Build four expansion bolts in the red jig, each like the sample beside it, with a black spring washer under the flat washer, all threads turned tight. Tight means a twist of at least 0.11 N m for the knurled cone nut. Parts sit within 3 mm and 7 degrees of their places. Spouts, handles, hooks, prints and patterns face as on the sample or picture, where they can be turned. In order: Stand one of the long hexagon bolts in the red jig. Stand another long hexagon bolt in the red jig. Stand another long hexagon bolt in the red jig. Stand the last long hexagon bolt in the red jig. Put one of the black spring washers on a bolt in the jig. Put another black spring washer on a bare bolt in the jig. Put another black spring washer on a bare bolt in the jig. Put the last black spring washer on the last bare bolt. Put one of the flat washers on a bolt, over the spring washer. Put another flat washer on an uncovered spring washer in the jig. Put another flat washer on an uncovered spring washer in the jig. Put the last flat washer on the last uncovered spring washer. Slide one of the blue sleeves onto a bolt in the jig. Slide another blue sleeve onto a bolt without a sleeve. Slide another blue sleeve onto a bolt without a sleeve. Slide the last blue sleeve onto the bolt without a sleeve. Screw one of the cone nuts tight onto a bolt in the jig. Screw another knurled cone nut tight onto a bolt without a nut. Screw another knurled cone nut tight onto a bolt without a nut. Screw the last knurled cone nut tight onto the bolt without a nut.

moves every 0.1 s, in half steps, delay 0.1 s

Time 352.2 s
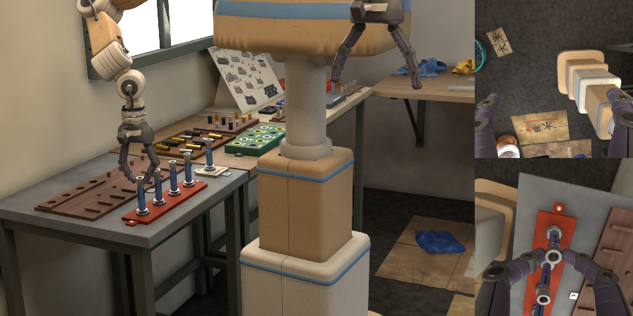C518 R436638644501600500405501531016t500483646i500515647e414537684 L560559537500600500416500554126t500575646i500426647e610481527

R503498501500598500500
R503498501500608500500
R501498502500610500500
R501498502500610500500
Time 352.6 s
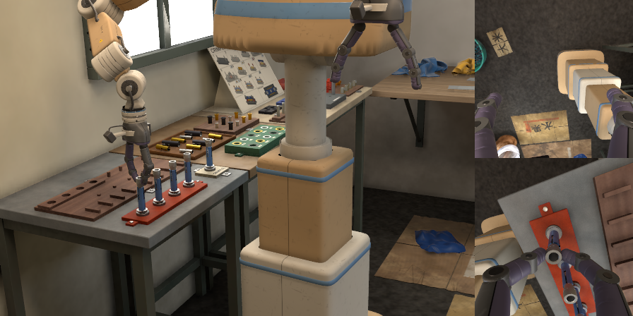C518 R436638644501600500443500582015t500484646i500515647e415537684 L560559537500600500416500554126t500575646i500426647e610481527

R501498502500608500500
R503498501501610502500
R503498501501610502500
R501498502500608500500
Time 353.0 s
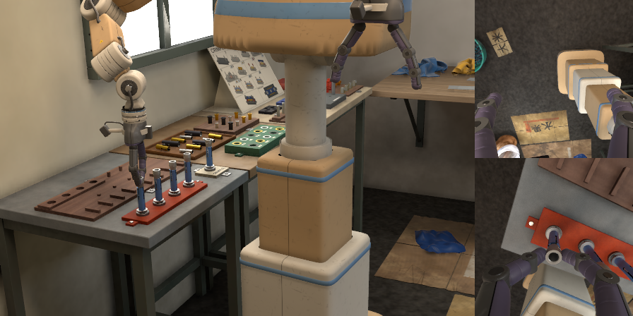C518 R436638644500600500522500598015t500484646i500515647e416539686 L560559537500600500416500554126t500575646i500426647e610481527

R501498502500610500500
R501498502500610500500
R501498502500610500500
R501498502500608500500
